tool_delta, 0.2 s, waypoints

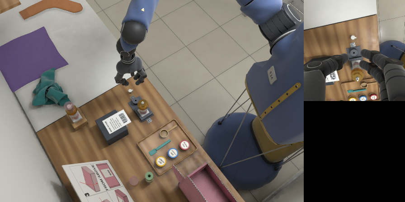R -102 1133 653, 0 100 0, 94 0 34, 26, tips 0 -25 176, 15 24 178, -15 24 178. Base. Camera 1301, -1 90 44, 100 1 0

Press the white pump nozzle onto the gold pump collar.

R525495558500500375499t500500500i500500500m500500500 B500500500
